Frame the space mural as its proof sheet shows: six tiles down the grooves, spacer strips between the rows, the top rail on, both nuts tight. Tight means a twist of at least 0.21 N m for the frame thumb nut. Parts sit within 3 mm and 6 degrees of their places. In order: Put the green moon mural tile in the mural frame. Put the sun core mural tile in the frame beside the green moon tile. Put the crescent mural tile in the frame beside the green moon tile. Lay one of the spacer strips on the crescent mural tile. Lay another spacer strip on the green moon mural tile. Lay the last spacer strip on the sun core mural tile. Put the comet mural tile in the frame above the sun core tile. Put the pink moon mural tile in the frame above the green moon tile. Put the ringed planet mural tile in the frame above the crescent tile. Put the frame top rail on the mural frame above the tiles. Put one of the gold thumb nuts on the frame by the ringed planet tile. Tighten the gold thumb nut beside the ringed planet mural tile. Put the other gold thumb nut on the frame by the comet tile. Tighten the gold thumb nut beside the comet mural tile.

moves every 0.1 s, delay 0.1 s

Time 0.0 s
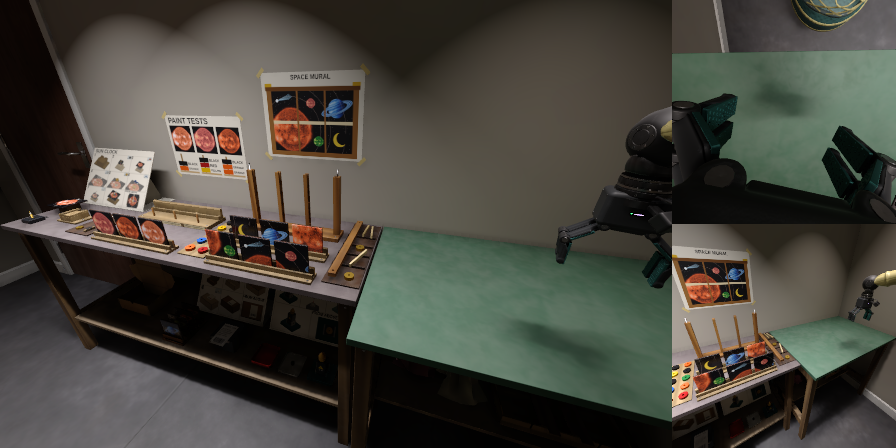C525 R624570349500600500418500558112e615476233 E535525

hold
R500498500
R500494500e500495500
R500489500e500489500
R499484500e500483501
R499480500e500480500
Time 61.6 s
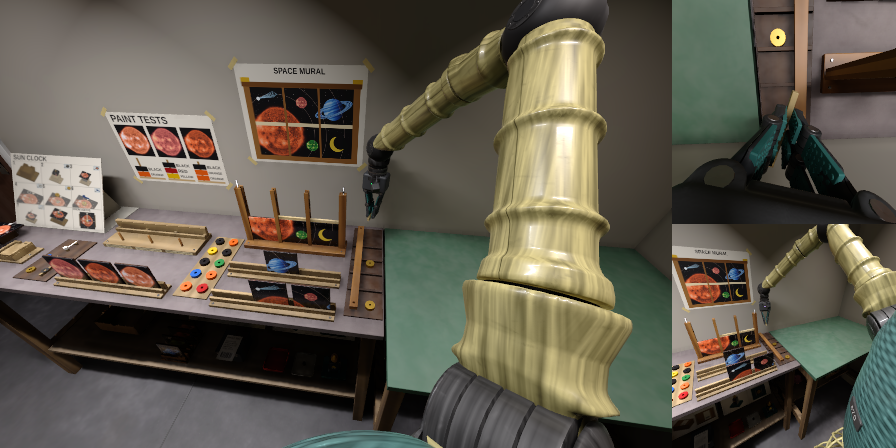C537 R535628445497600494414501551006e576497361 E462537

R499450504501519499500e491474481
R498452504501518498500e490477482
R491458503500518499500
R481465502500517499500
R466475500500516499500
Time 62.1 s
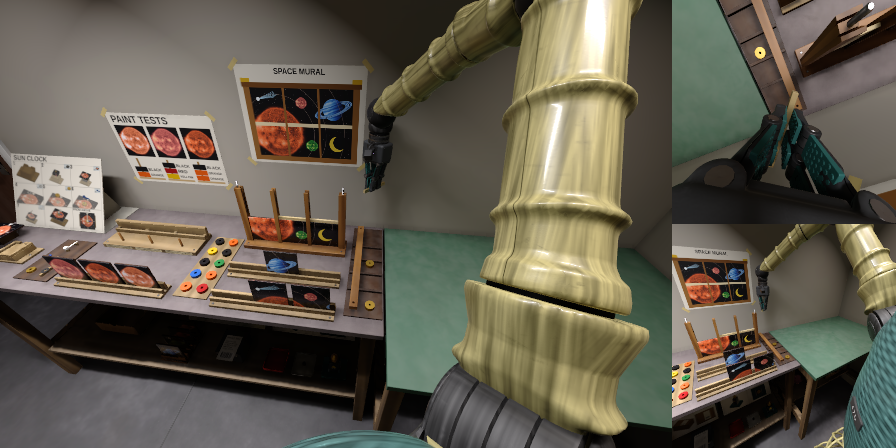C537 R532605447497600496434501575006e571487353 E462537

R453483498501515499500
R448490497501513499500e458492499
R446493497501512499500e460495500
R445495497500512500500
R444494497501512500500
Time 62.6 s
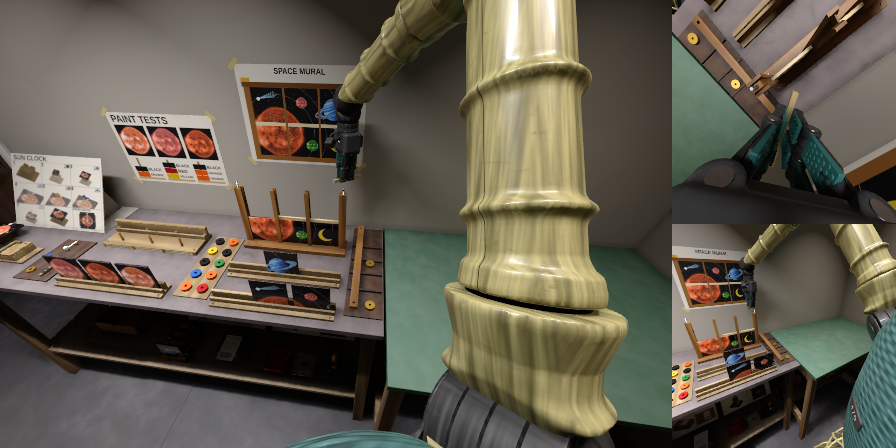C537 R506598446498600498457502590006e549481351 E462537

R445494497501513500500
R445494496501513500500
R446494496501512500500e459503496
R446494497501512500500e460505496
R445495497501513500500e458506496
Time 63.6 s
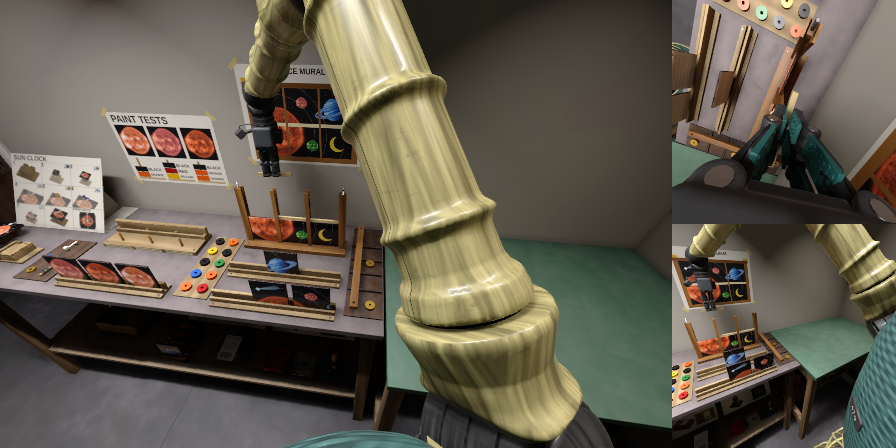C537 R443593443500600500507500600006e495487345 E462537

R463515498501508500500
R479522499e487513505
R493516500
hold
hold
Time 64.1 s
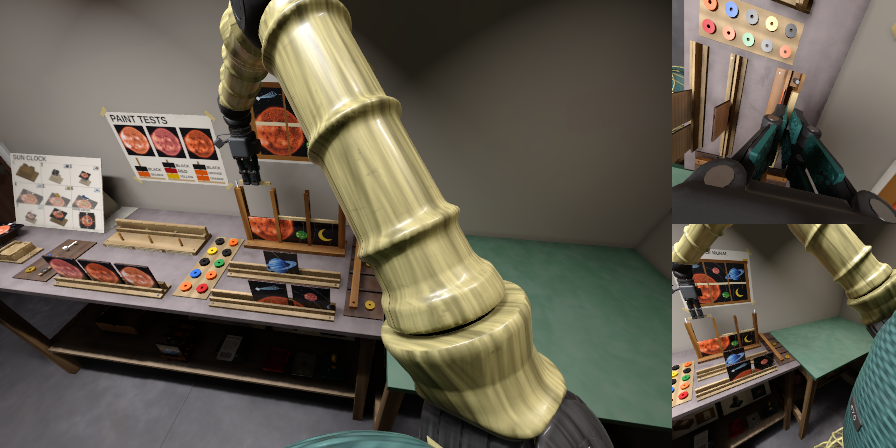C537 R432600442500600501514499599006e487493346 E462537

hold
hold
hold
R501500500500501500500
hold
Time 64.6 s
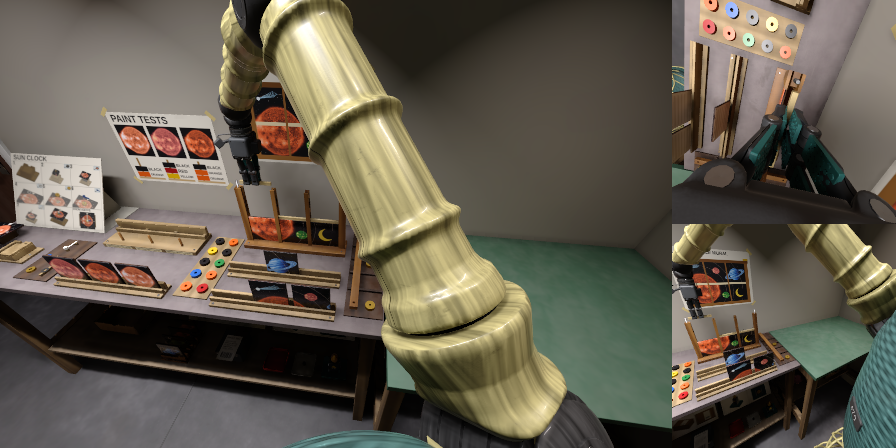C537 R432600442500600501514499599006e487493346 E462537

R500500500
R500500500
hold
hold
R499505499500499499500
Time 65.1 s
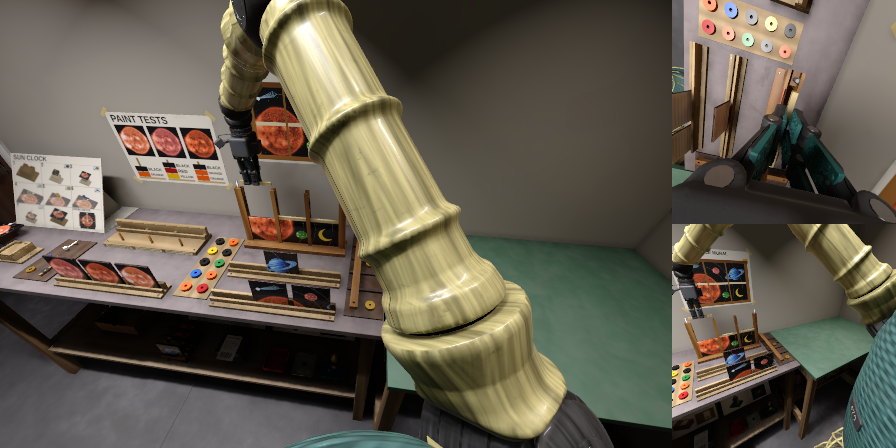C537 R432600443500600501515499599006e487493346 E462537

R499510499
R499512499
R500511499
R500515499
R500522499501500499500
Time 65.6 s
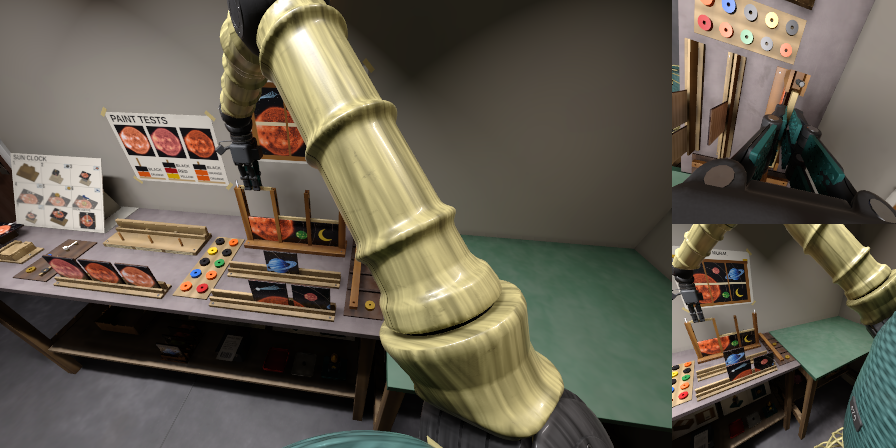C537 R432606442501600501514499599006e485496348 E462537

R500533500
R500539500502500500500
R500539500503500500500
R500534499e493513507
R499526499
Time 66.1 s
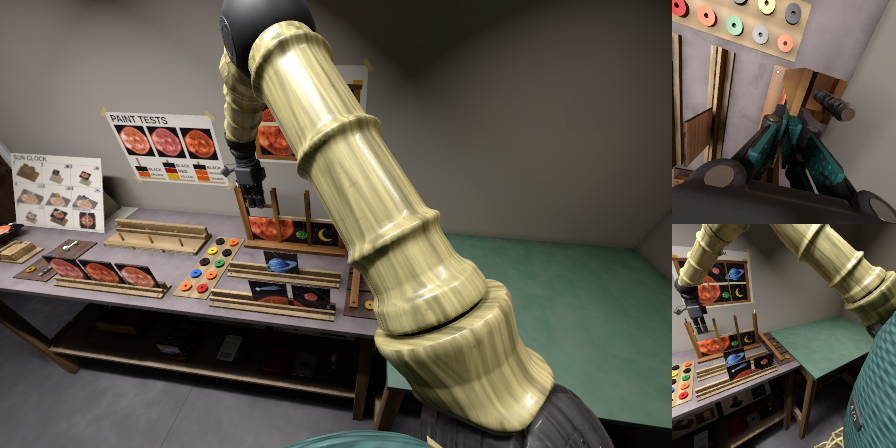C537 R432624442502600504514496599006e481501350 E462537

R500518500
R500512500
R500510499501500500500
R500507500
hold
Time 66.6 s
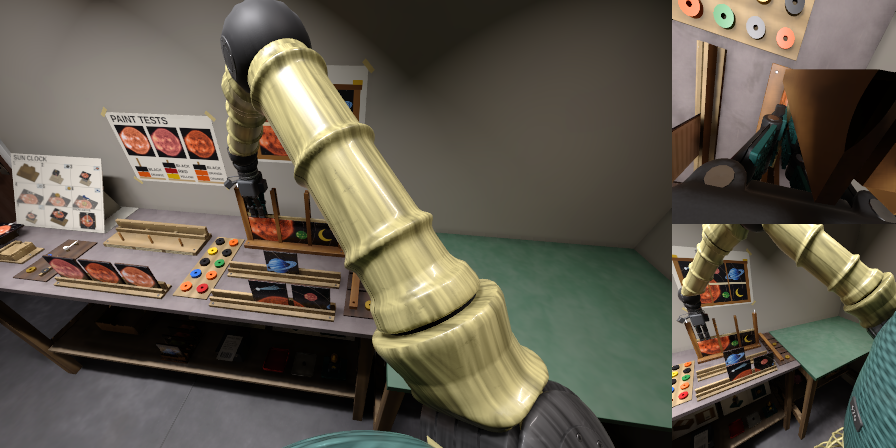C537 R432633442502600505514495599006e479506353 E462537

hold
hold
hold
R499499499
hold
hold
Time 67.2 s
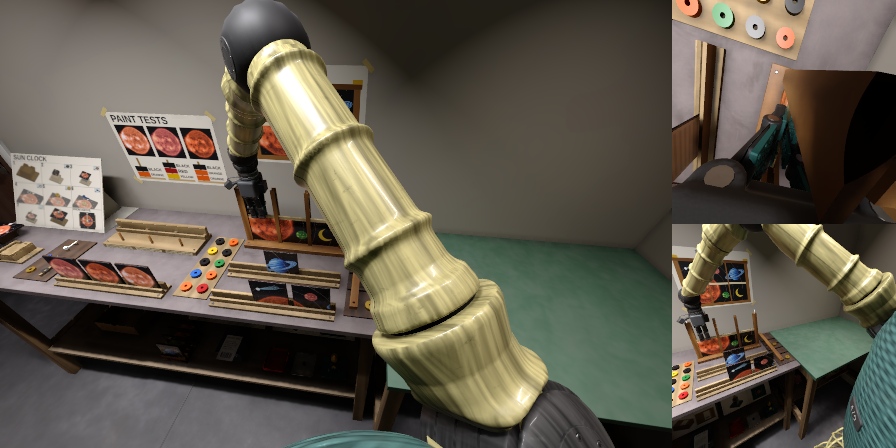C537 R432633442502600505514495599006e478506353 E462537

hold
R500499500500500500516
hold
hold
hold
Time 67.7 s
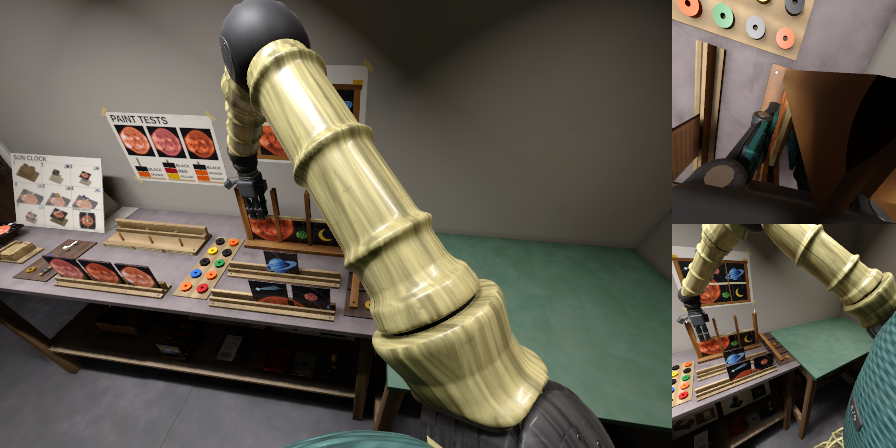C537 R432633442502600505514495599022e479506353 E462537

R499493497
R499480492
R497476479
R494485461
R495495450
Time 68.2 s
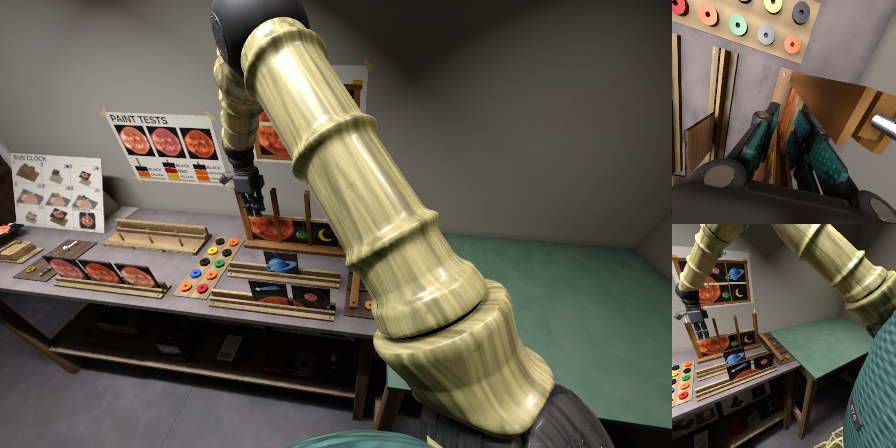C537 R431626436502600505514495599022e479501348 E462537

R500500447499500500500e501474472
R508502448499500500503e506475476
R517505451498500500503e508477478
R521506452e510478479
R522507452498500501500
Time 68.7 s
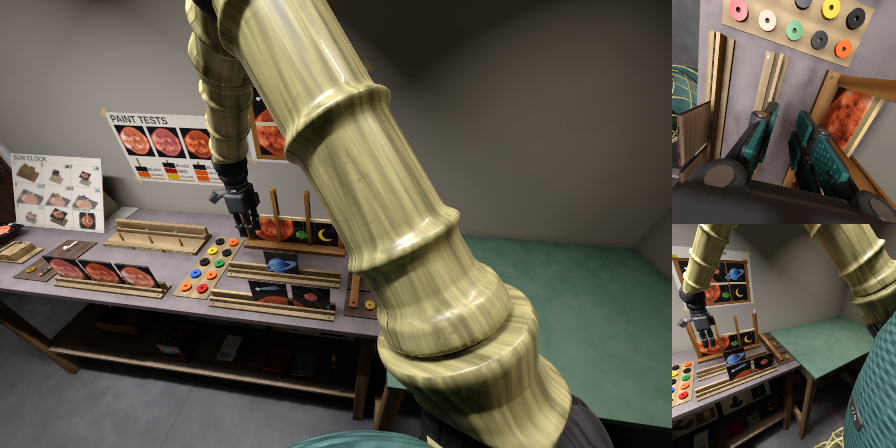C537 R435627408502600504514496599025e479487333 E462537

R522507452
R523507452498500500500
R522507452498500500504
R522507453e511485485
R520506458498501500500
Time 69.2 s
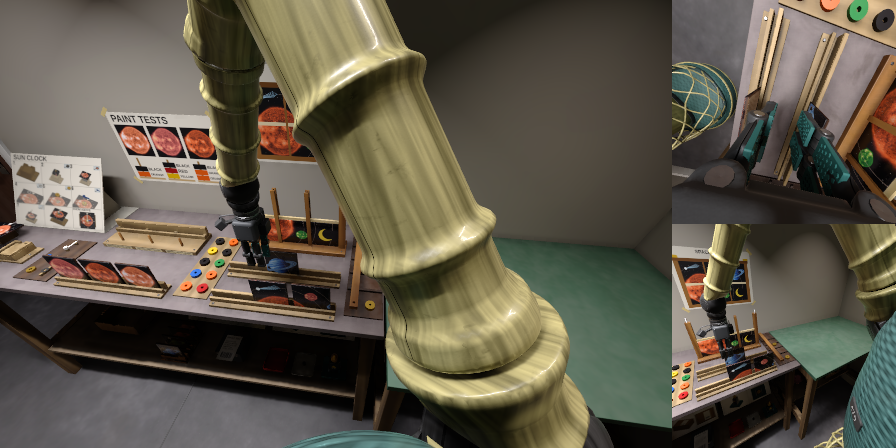C537 R449631379501600502514498599029e486474320 E462537

R516504466
R510503478
R504501490
hold
hold
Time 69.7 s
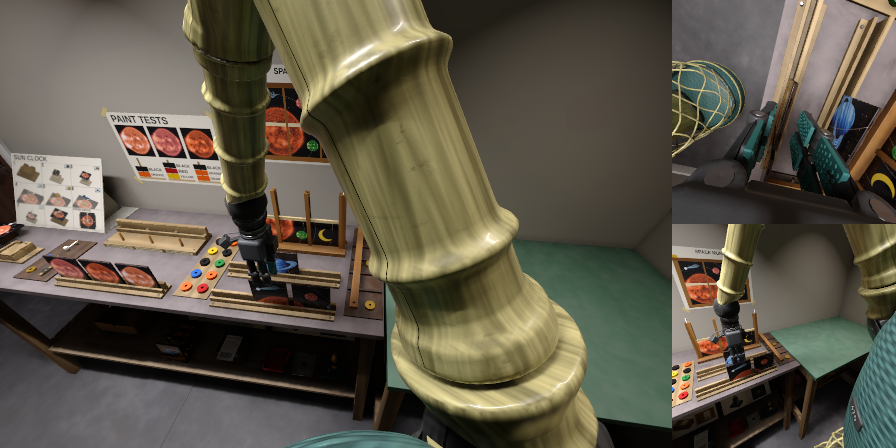C537 R453633369501600501515499599029e488471316 E462537

hold
R500508498
R501516497
R501518498500499500500
R500514499
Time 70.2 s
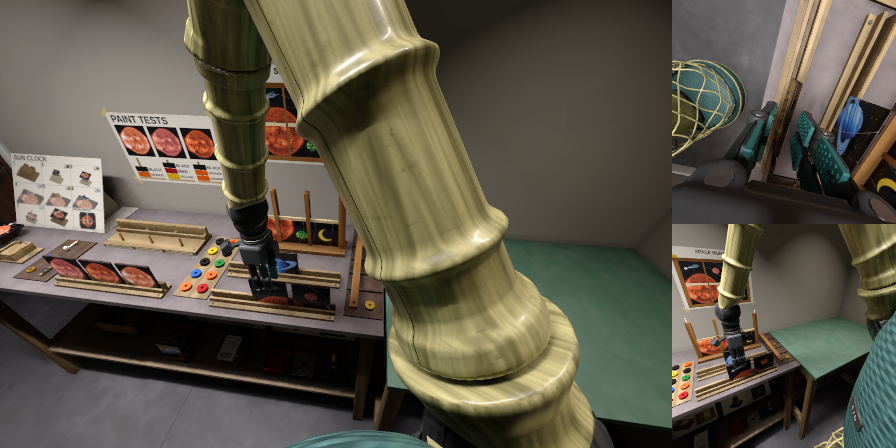C537 R454638368501600500514500599029e486474319 E462537

R500507499
hold
hold
R500500500500500500471
hold
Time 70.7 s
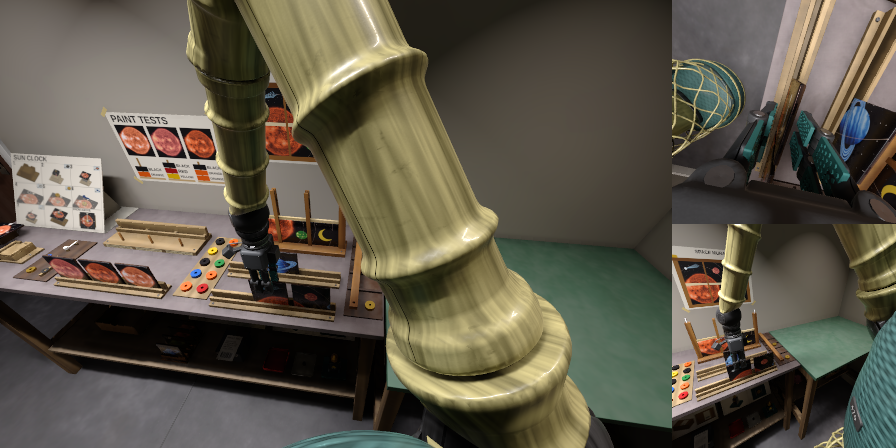C537 R454640368501600500514500599029e485475321 E462537

hold
hold
hold
hold
R500491499
R500477499
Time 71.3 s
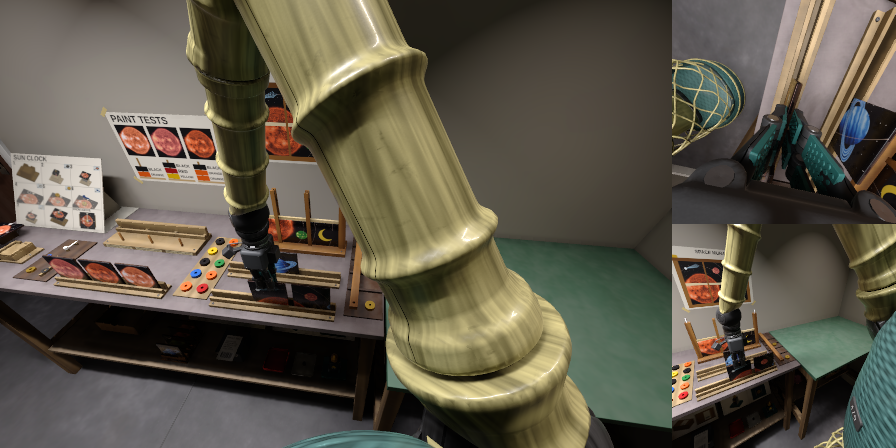C537 R454640368501600501514499599007e485475320 E462537

R500462499e519480479
R500453499e524477474
R500449501
R499449504
R496451510
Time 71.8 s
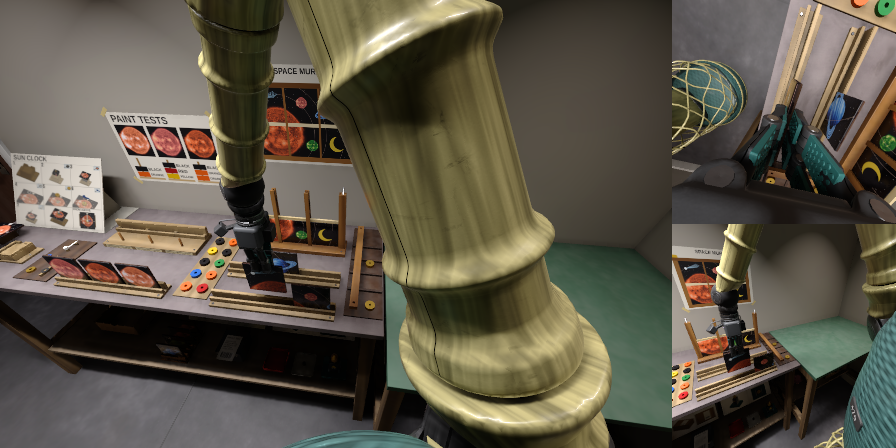C537 R454617368500600501514499599007e497463305 E462537

R492454519e514490487
R489461529e509497500
R487470538e501503511
R485477543e496508518
R483480544e494510521
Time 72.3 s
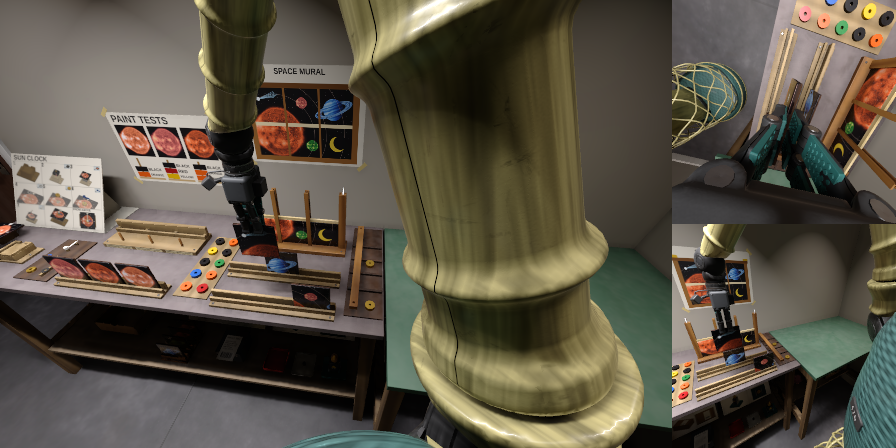C537 R448596383501600500514500599007e500462306 E462537

R483480544e493511522
R484479544e493512523
R484480544e493513523
R484480545e493515524
R484480545502501500500e492516525
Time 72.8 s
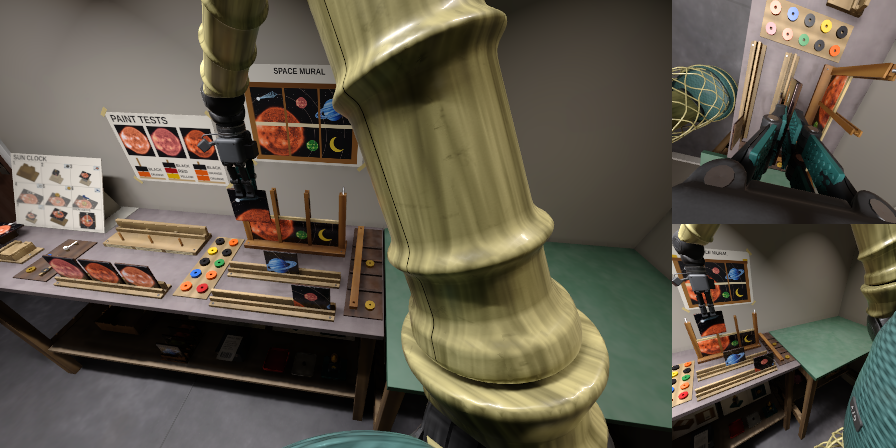C537 R440586405501600500514500599006e497468317 E462537

R485481544e492517526
R488484546501500501500e493520529
R494489548e495523532
R499494546e497523531
R503498538e499520526
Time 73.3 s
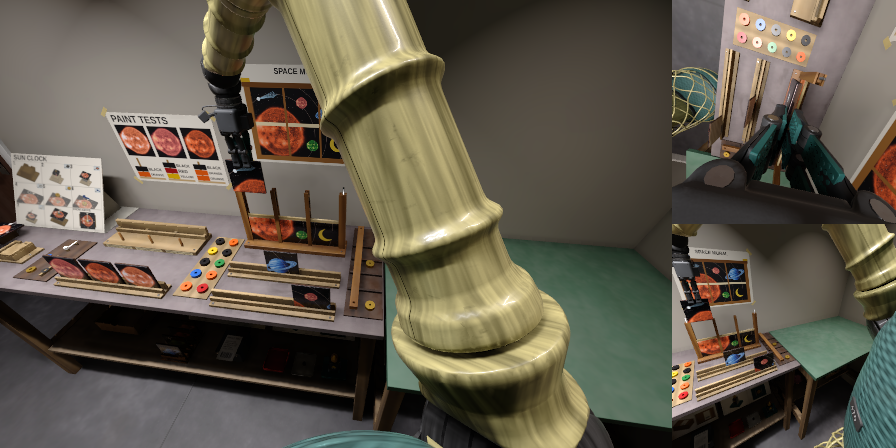C537 R433576433501600500514500599006e492481337 E462537

R503500524e499513517
R501499509e500505506
hold
hold
R500499499
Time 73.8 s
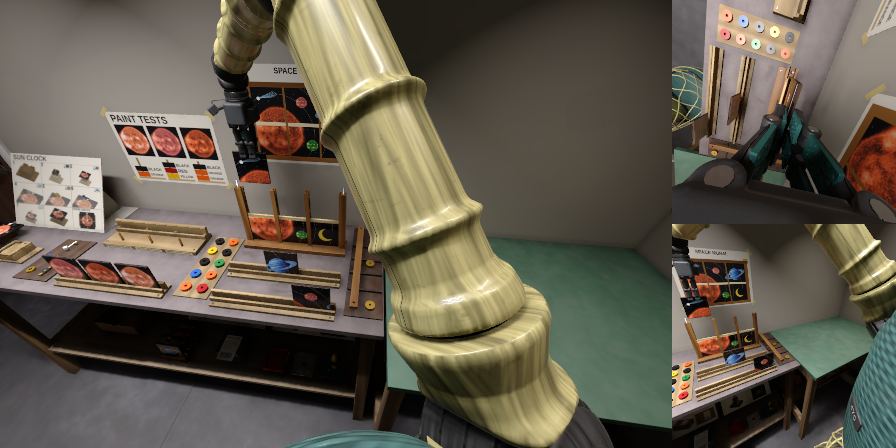C537 R434576442500600501514499599006e492485341 E462537

hold
hold
R500500499
hold
hold
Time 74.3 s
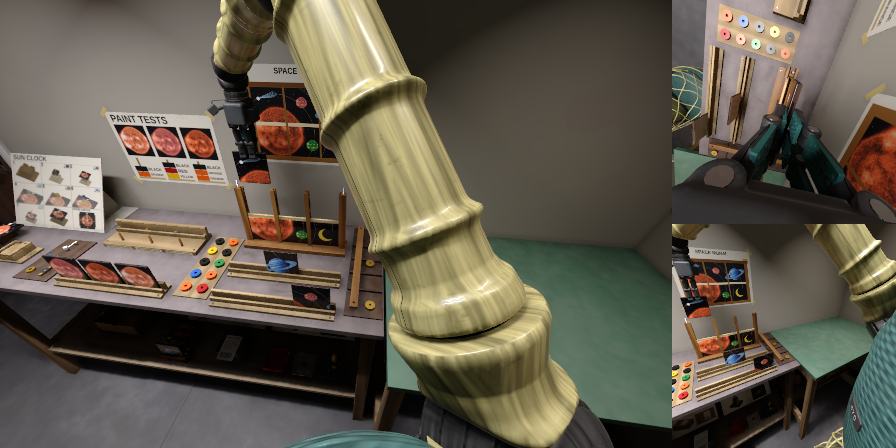C537 R434576442500600501514499599006e492485341 E462537

hold
R500504498
R501510497499500500500
R501512498
R500512500499499500500
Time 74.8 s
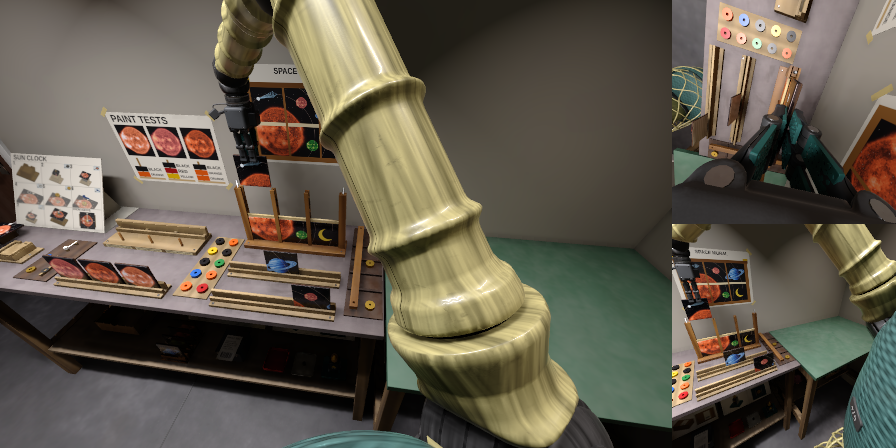C537 R435580441500600500514500599006e492485341 E462537

R500514499
R500520499
R500530499
R500539500
R500541500e496513512
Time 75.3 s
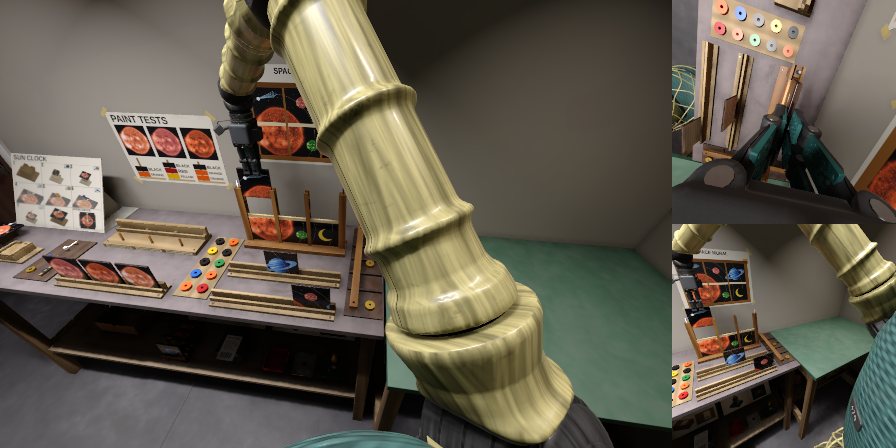C537 R435594441500600500514500599006e489490345 E462537

R500537499e498512512
R500526499
R500516498
R500506498
R500501498
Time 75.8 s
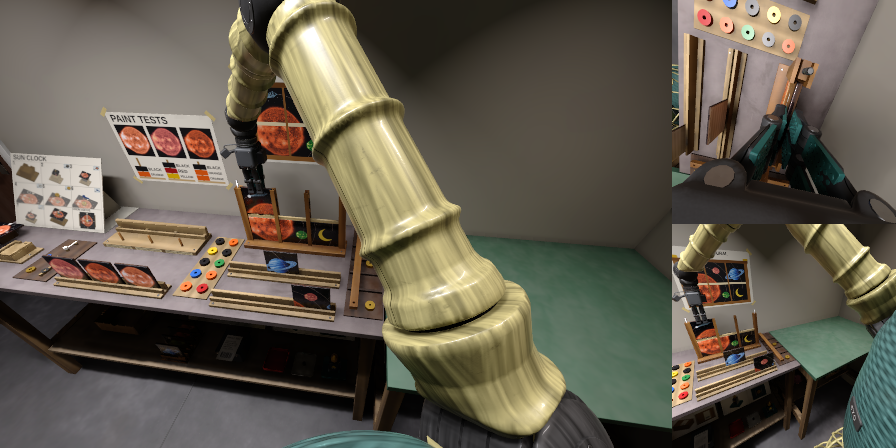C537 R435608442500600500514500599006e488494349 E462537

hold
hold
R500500498500500500515
hold
hold
hold
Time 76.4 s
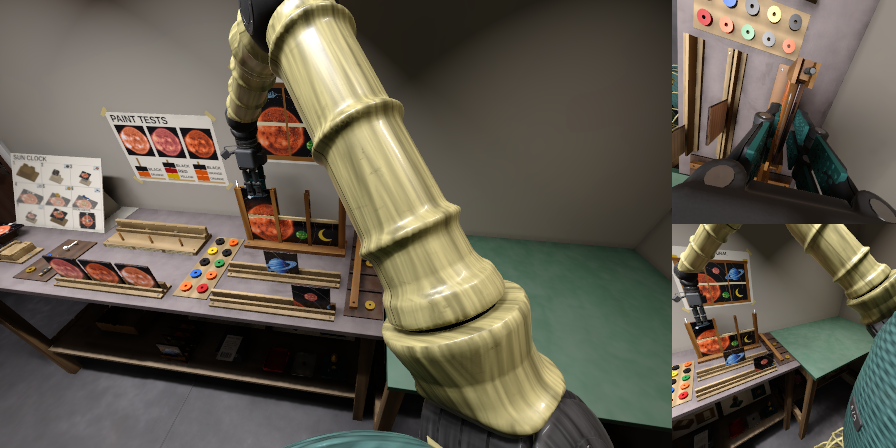C537 R435608441500600500514500599022e488494349 E462537

R499492497
R498479492
R497475478
R494485460
R497497450
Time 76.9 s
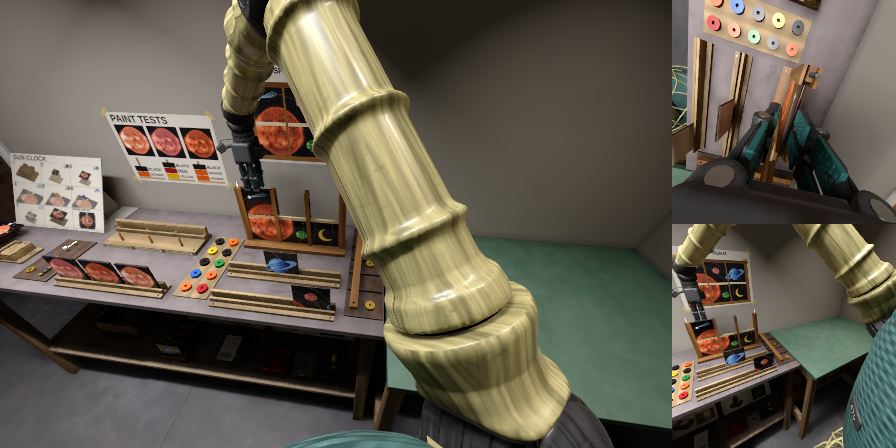C537 R433601435500600500514500599022e488486340 E462537

R505505449e505475470
R517511453499500500503e511477476
R528517460e514481482
R532521463e515484485
R533521464e515486487
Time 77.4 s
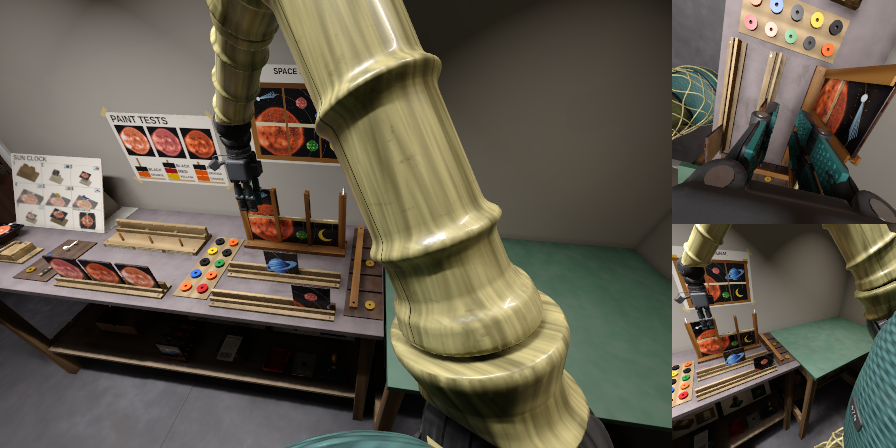C537 R442606409500600500514500599025e494474327 E462537

R534521464e514487488
R534520464e513488490
R533520464e513489491
R533521464500500499503e512491492
R533521464
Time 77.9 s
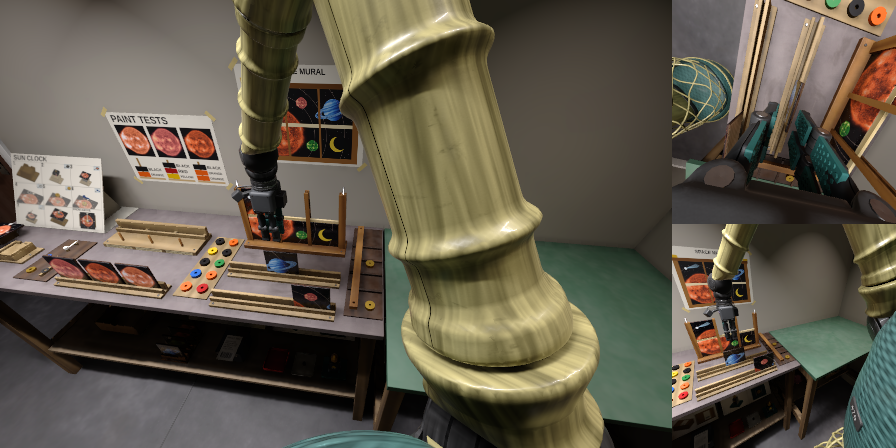C537 R460618389500600500514500599025e501468321 E462537

R533521464
R533520464
R534521464
R530519467
R524515474e509499503
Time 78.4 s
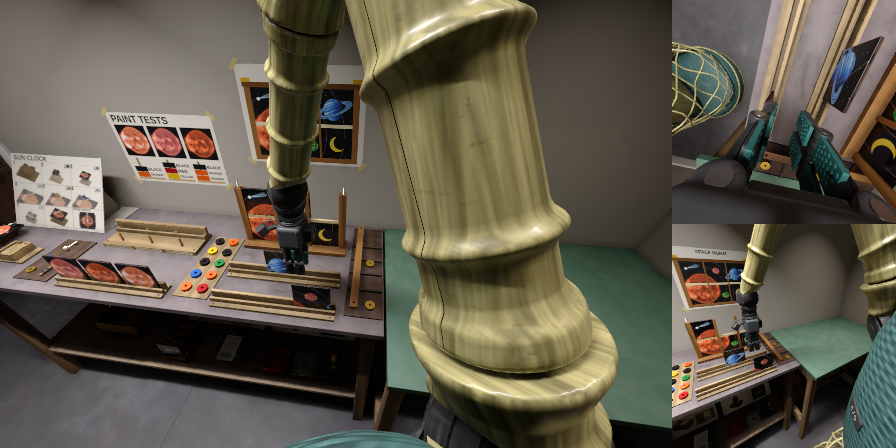C537 R477629372500600501514499599028e505466319 E462537

R515509483499501500503
R506504493
hold
hold
R500499500
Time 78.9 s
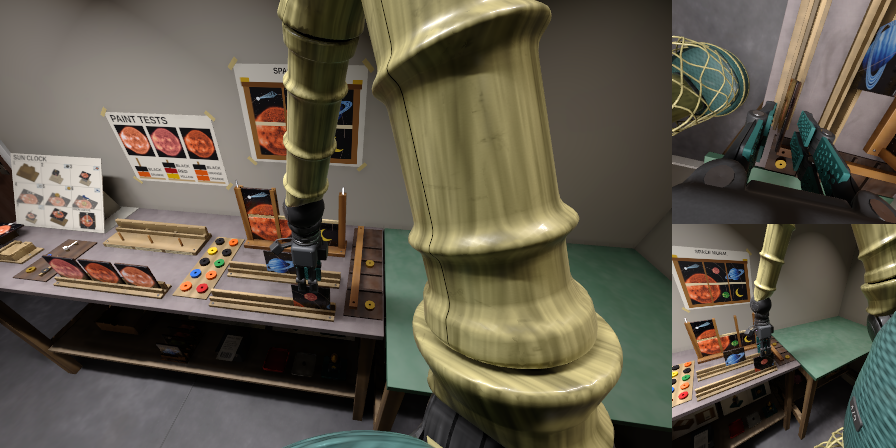C537 R484633364500600500515500599031e508465321 E462537

hold
hold
hold
R500507501501500499500
R500513502
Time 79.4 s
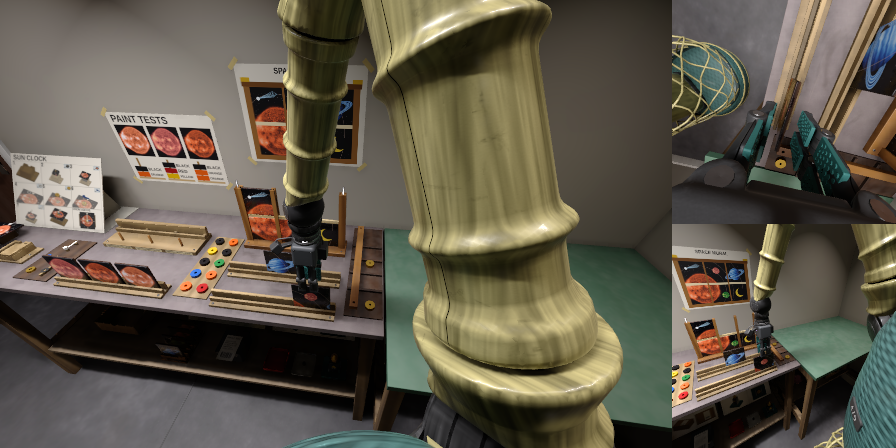C537 R484633364500600500515500599031e507466321 E462537

R500515502
R500512501
R501506500
R500502499
hold
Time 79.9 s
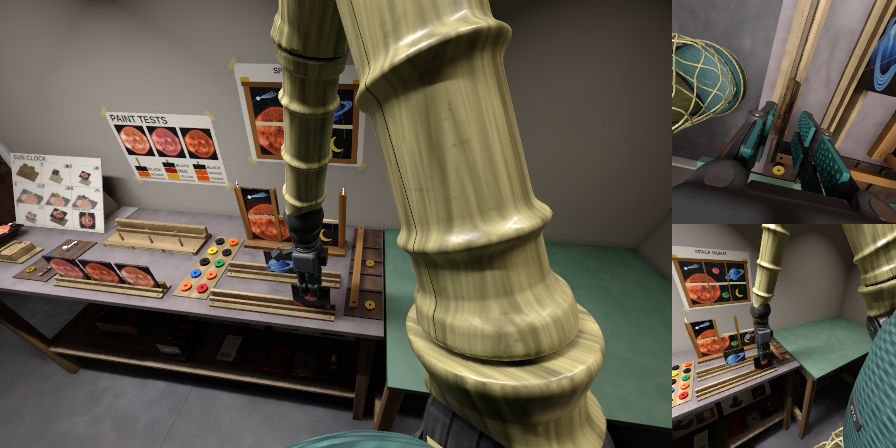C537 R485639365501600500515499599031e504469325 E462537

R500500499500500500469
hold
R500499500
hold
R500497500
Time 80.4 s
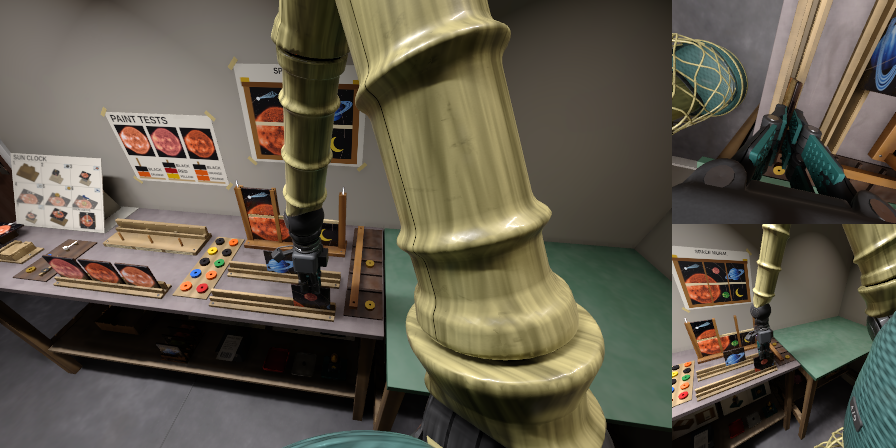C537 R485639365501600500515499599006e504469325 E462537

R500485499
R500470499
R500456499
R500450500e524476460
R499449502e525479461
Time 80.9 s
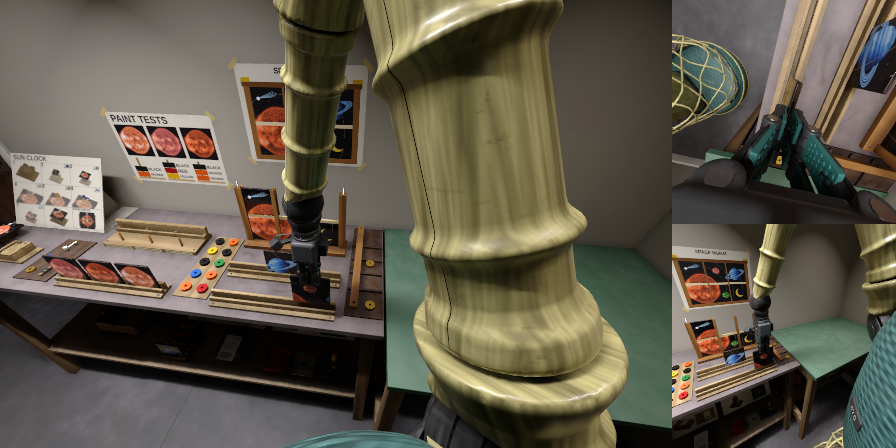C537 R485625365501600501515499599006e512460311 E462537

R497450506e521483463
R494453514e515488473
R489457523e510493486
R486466533e503500501
R484474541e497505512
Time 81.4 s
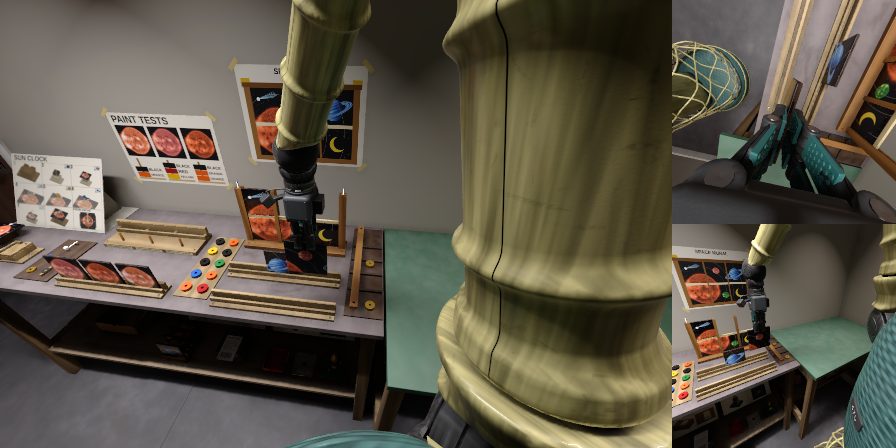C537 R481600372501600500515499599006e519455299 E462537

R482479544e493507519
R482480543e492508520
R482481543e492509521
R482480544
R482481544
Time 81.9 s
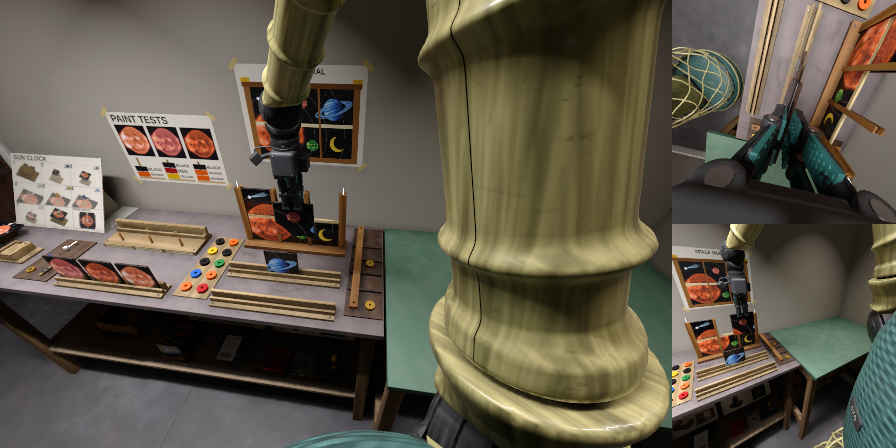C537 R473589394501600500515500599006e516458308 E462537

R482481544
R482481544501500501500e493513526
R484482545e495515528
R490487547e494517530
R495492547e495519531
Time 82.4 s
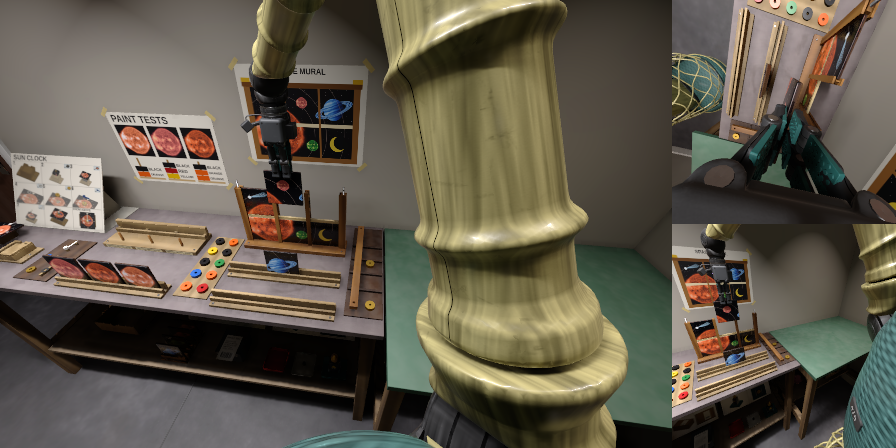C537 R463578421500600500514500599006e510468326 E462537

R500496541e498517528
R503499532e499514522
R503500517
hold
R499499498
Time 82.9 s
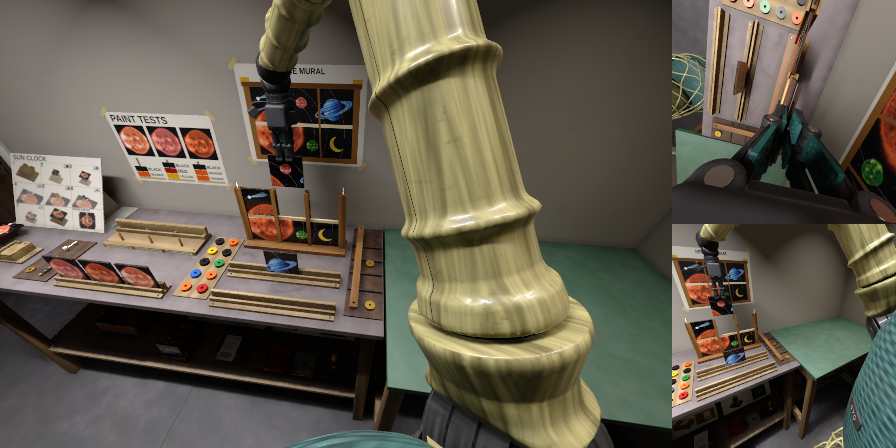C537 R463577438500600500514500599006e510474336 E462537

hold
hold
hold
R501504499
R502509499500499500500
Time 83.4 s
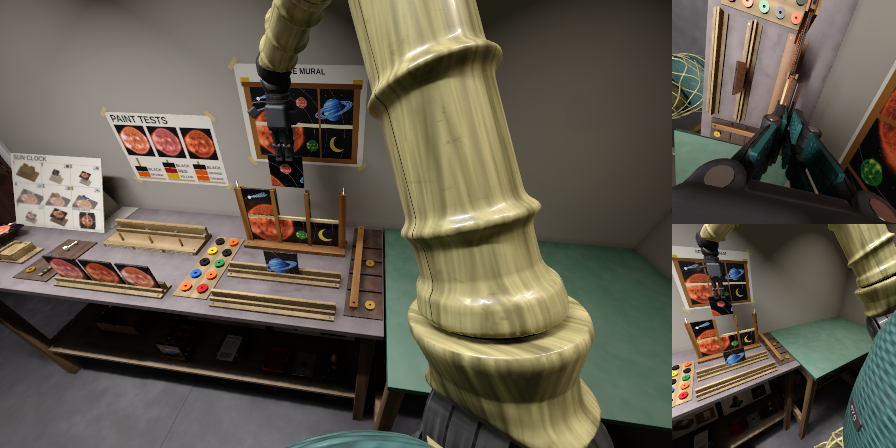C537 R463577438500600500514500599006e509474336 E462537

R501511499
R500512500
R500515500
R500521499
R500531499
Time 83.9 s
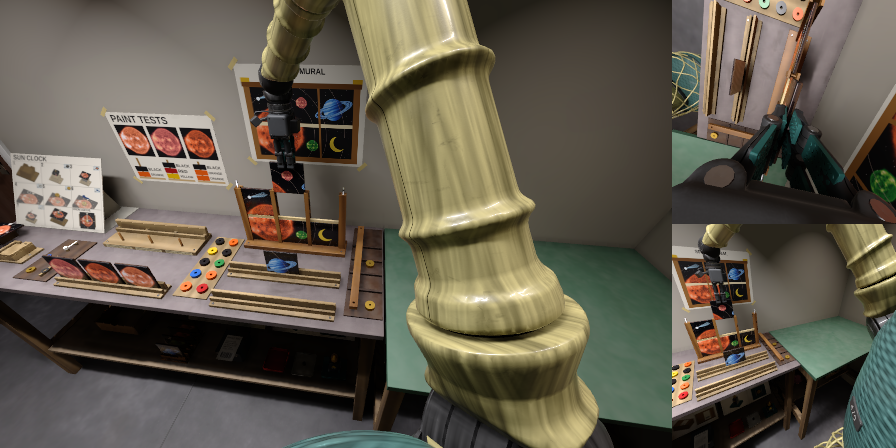C537 R463585438500600500514500599006e508476339 E462537

R500538499e495512513
R500539500e496513515
R500534500e496512513
R500524499e496509510
R500515499e497506506
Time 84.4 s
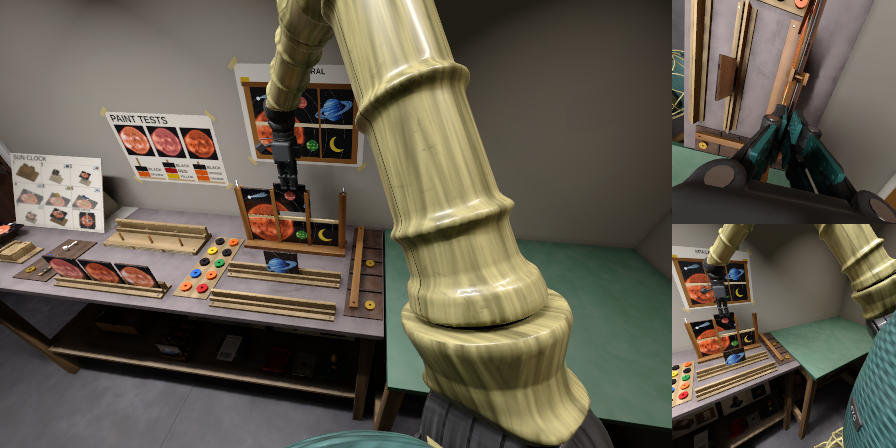C537 R463603438500600500514500599006e506481344 E462537

R500506499e499503503
R500501499e500501501
hold
hold
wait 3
R499498499
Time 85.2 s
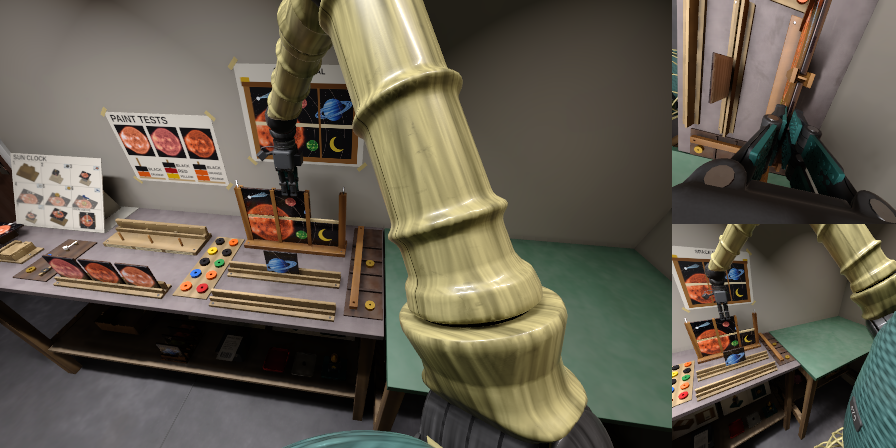C537 R463607438500600500514500599006e505483346 E462537

hold
hold
hold
R500499499500500500515
hold
hold
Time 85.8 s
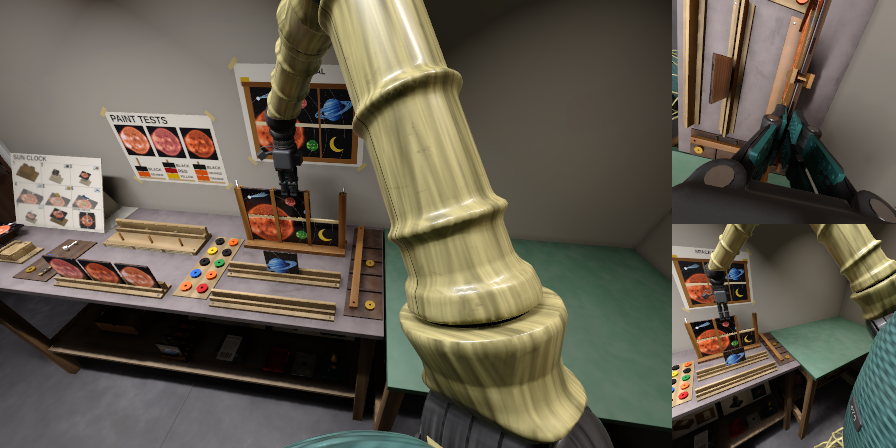C537 R463607438500600500514500599006e505483345 E462537

hold
R499493497
R499480491
R497476477
R494484459e501478471
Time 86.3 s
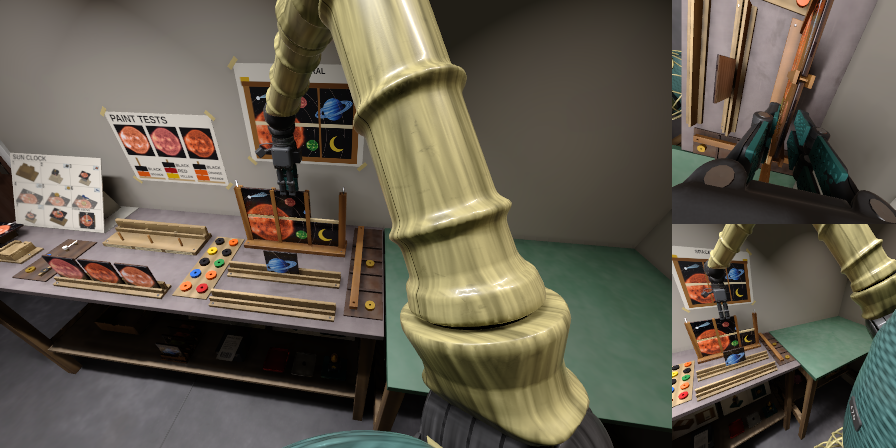C537 R463602435500600500514500599022e506478339 E462537

R492501451e498481471
R492517452e494487478
R494530460499500499504e490496488
R496540468
R496546472499500500506
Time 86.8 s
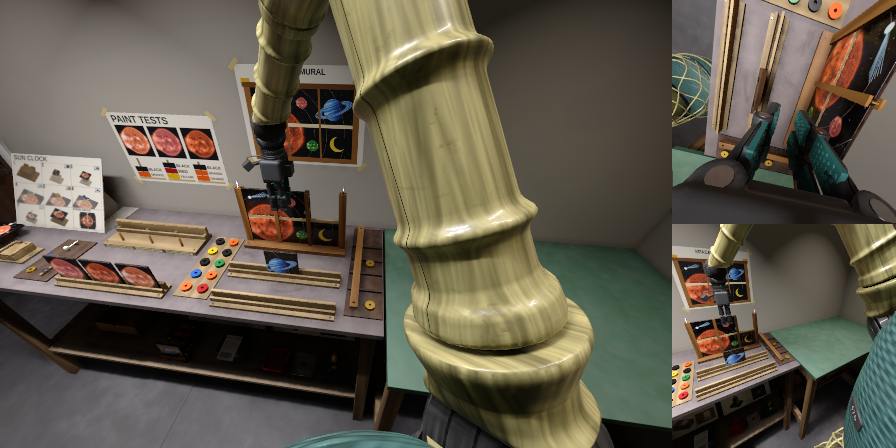C537 R460609411501600501514499599025e501473330 E462537

R496548473
R497543476
R498535480
R499522486e495507507
R499509494
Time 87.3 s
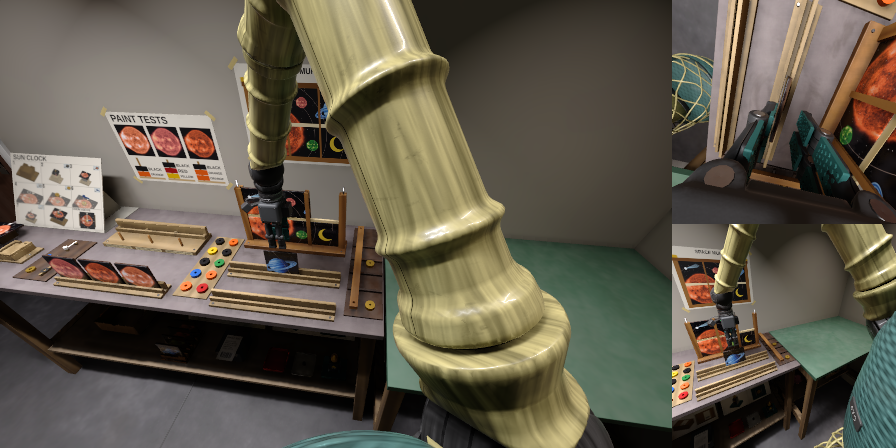C537 R458630399501600500514500599029e494478333 E462537

hold
R500499500
hold
R500504500500501501500
R500512500
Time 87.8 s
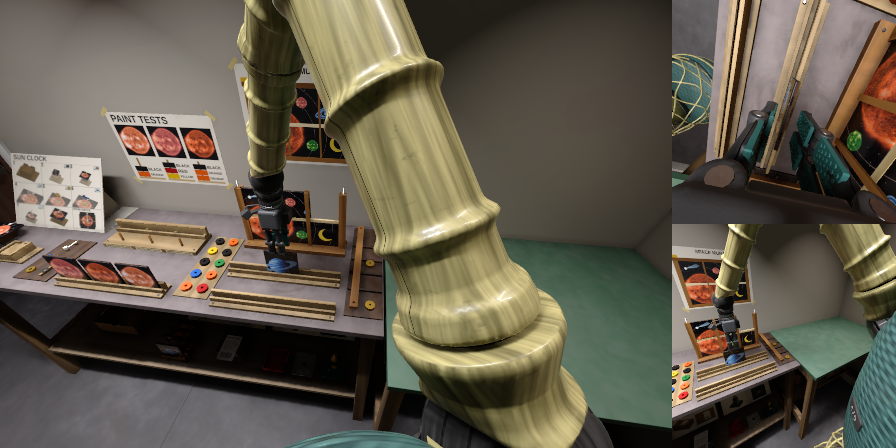C537 R458633398501600500514500599029e494479334 E462537

R500516500
R499515500
R499510499
R500504500
hold
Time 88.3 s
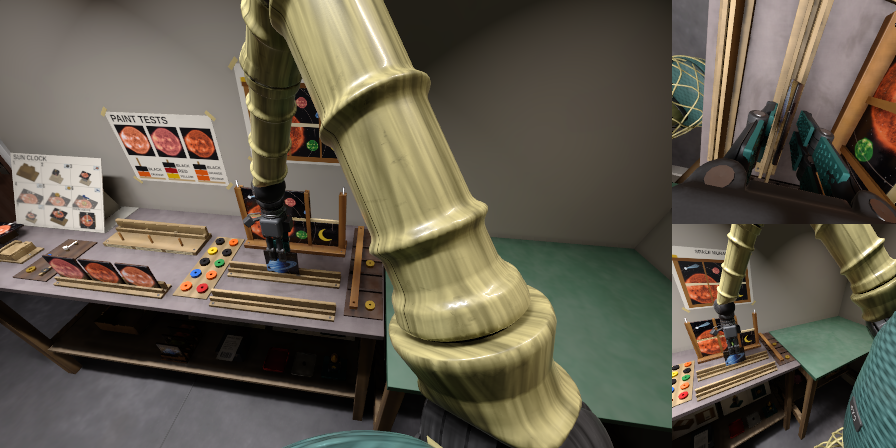C537 R458640398500600500515500599029e492483338 E462537

hold
R500499499501500500471
hold
hold
R500500500
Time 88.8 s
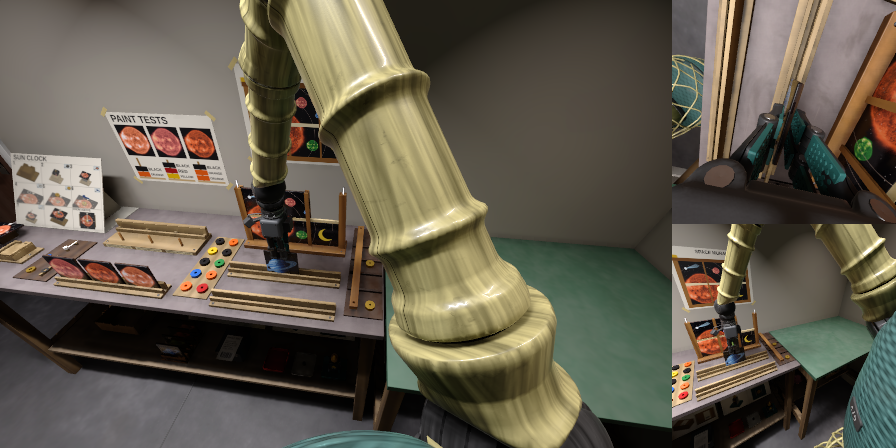C537 R458640398500600501515499599006e492483338 E462537

hold
hold
R500492500
R500477500
R500462499
R500453499e518477478
